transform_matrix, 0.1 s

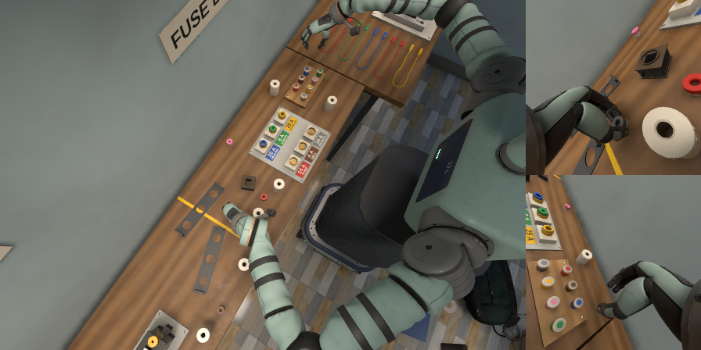R 561 -300 151, 0 0 -100, 88 48 0, 31, tips 13 17 105, 18 61 105, 3 61 106. L 500 330 21, 0 0 -100, -99 16 0, 19, tips 13 -20 105, 18 -52 105, 3 -52 106. Base. Camera 370 397 860, 14 -27 -95, -86 -51 2
right matrix: -0.478 0.878 -0.001 0.561 0.878 0.478 0.003 -0.300 0.003 0.000 -1.000 0.151; gripper: 0.031; thumb: 0.013 0.017 0.105; index: 0.018 0.061 0.105; middle: 0.003 0.061 0.106
left matrix: -0.159 -0.987 0.001 0.500 -0.987 0.159 -0.002 0.330 0.001 -0.001 -1.000 0.021; gripper: 0.019; thumb: 0.013 -0.020 0.105; index: 0.018 -0.052 0.105; middle: 0.003 -0.052 0.106
base: 0.000 0.000 0.000

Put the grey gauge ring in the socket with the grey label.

right matrix: -0.479 0.878 -0.001 0.560 0.878 0.479 0.002 -0.300 0.003 0.000 -1.000 0.151
left matrix: -0.159 -0.987 0.001 0.500 -0.987 0.159 -0.002 0.330 0.002 -0.001 -1.000 0.022; gripper: 0.002; thumb: 0.014 -0.033 0.102; index: 0.018 -0.045 0.103; middle: 0.003 -0.051 0.105
